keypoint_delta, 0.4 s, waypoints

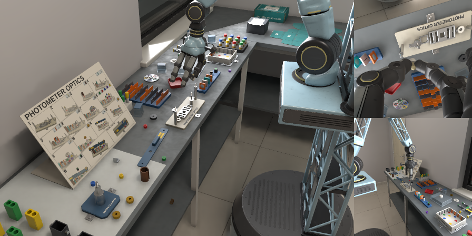R 63 731 1373, -5 100 -4, -69 -7 -73, 2, tips 0 -14 175, 30 100 175, 0 12 178, -30 100 175. Base. Camera 888, -1 58 82, 100 1 0

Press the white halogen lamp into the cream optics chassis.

R460501405496499496493499517t500523489i500500500m500466481r500500500 B500500500
